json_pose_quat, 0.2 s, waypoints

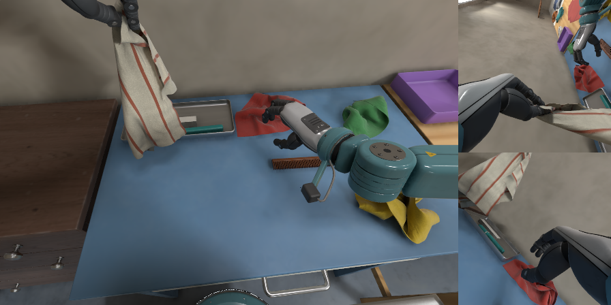R 486 -138 902, 52 26 -82, 76 31 57, 40, tips 15 19 125, 21 74 125, 4 74 125. L 495 95 1140, 64 0 -77, -36 88 -30, 0, tips 16 -40 125, 25 -49 125, 4 -45 125. Base. Head -6 54. Camera 178 -7 1262, 58 -6 -81, -10 -99 0
{"right": {"position": [0.486, -0.138, 0.902], "rotation": [0.152, 0.527, 0.795, 0.261], "gripper": 0.040, "thumb": [0.015, 0.019, 0.125], "index": [0.021, 0.074, 0.125], "middle": [0.004, 0.074, 0.125]}, "left": {"position": [0.495, 0.095, 1.140], "rotation": [0.332, -0.228, 0.912, -0.080], "gripper": 0.000, "thumb": [0.016, -0.040, 0.125], "index": [0.025, -0.049, 0.125], "middle": [0.004, -0.045, 0.125]}, "base": [0.000, 0.000, 0.000], "head": [-0.100, 0.948]}

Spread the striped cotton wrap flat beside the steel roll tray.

{"right": {"position": [0.489, -0.101, 0.920], "rotation": [0.164, 0.496, 0.799, 0.297], "thumb": [0.015, 0.020, 0.124], "index": [0.021, 0.075, 0.125]}, "left": {"thumb": [0.017, -0.059, 0.118], "index": [0.019, -0.037, 0.121], "middle": [0.005, -0.040, 0.122]}}
